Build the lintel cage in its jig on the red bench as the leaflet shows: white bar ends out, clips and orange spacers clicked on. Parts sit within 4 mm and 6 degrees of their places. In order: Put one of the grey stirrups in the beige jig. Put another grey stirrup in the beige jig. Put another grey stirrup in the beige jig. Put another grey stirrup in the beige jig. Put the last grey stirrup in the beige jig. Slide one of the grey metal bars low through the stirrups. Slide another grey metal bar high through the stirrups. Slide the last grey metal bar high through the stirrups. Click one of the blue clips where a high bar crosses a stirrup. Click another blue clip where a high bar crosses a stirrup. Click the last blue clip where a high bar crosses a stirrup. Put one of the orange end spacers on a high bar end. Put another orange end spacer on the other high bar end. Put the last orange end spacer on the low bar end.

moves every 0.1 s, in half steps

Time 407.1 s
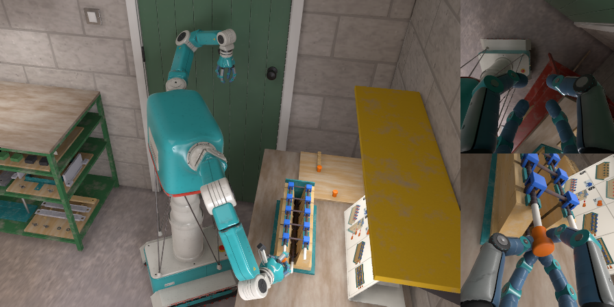C539 R548791468553536577578516439005t500490620i522500623m500508619r496500619e495725476 L496749707500600500542500591034t500523623i524500623m500476623r476500624e446722752

R503506500521490496500t500510494i476500488m500488492r512500491
R502504501518492496500t500511494i474500487m500486491r513500490
R500502500514494498500t500513492i472500485m500484489r516500488
R500502500508496499500t500515490i469500482m500481486r518500485
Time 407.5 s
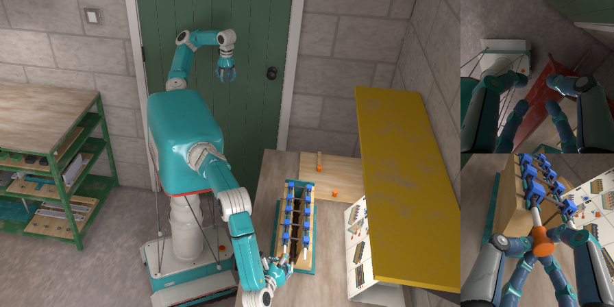C539 R548792468548524584582522447005t500490620i522500623m500508619r496500619e506733476 L496749707500600500542500591034t500523623i524500623m500476623r476500624e446722752

R500500500506498499500i468500481m500480485r519500484
R498500499t500515490
Rt500513492i470500483m500483488r516500487
Rt500514491i469500482m500482487r517500486
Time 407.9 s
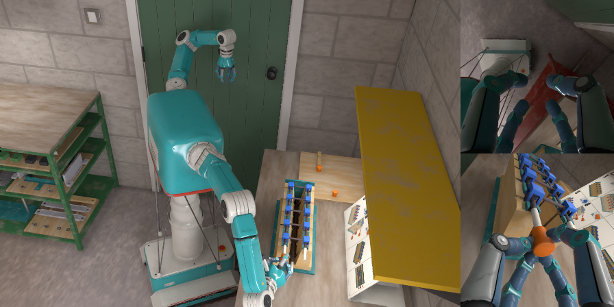C539 R548792468547521586583522449004t500490620i522500623m500507619r497500618e508735476 L496749707500600500542500591034t500523623i524500623m500476623r476500624e446722752

Rt500515490i468500480m500481485r518500485
hold
hold
R498500499
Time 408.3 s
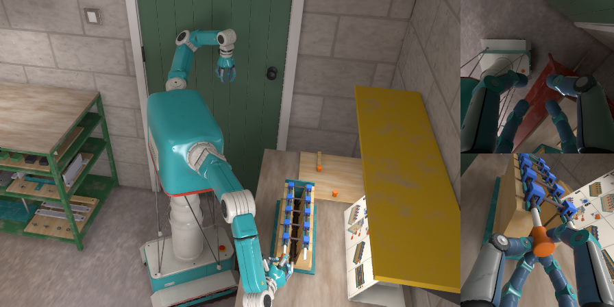C539 R548792468547521585583522449003t500490620i522500623m500507619r497500618e508735476 L496749707500600500542500591034t500523623i524500623m500476623r476500624e446722752

hold
hold
R497502498
hold
